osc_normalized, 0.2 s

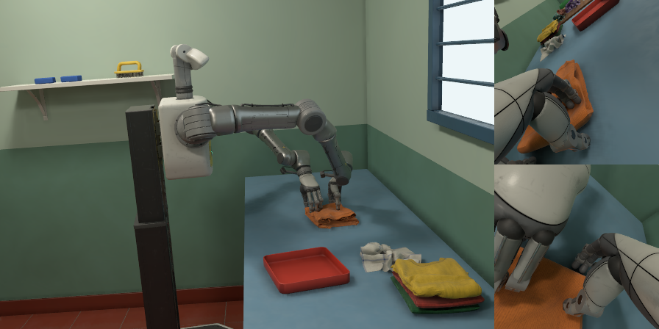R 654 106 825, 0 -5 -100, 9 99 -5, 56, tips 13 15 134, 25 86 135, 6 87 135, -12 87 132. L 539 102 823, 1 -9 -100, -15 98 -9, 55, tips 13 -15 134, 25 -86 135, 7 -86 135, -11 -87 131. Base. Camera 42 -1830 1482, 12 97 -22, 99 -14 -7

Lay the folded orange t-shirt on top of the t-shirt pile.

[-0.005, 0.003, -0.037, -0.003, 0.004, 0.002, -0.07, 0.000, 0.000, 0.000, 0.000, 0.000, 0.000, 0.000, 0.000, 0.000, 0.000, 0.000, 0.000, -0.003, 0.001, -0.029, 0.000, 0.000, 0.000, -0.06, 0.000, 0.000, 0.000, 0.000, 0.000, 0.000, 0.000, 0.000, 0.000, 0.000, 0.000, 0.000, 0.000, 0.000, 0.000]
